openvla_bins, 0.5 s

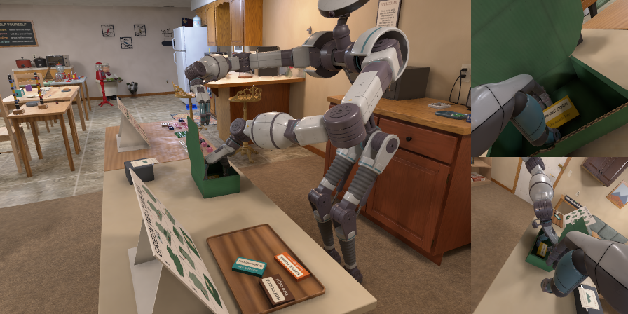R -151 -184 1517, 2 94 34, 22 33 -92, 34, tips 22 31 153, 29 86 154, 6 86 155. L -88 101 1355, -1 94 33, 94 -11 32, 54, tips 21 -16 153, 29 -90 155, 6 -90 155. Base. Camera 586, -2 -94 -35

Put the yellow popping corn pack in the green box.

128 128 128 128 128 128 72 128 128 128 128 128 128 128 128 128 128 127 128 128 128 128 119 127 134 128 128 124 128 128 125 128 128 128 128
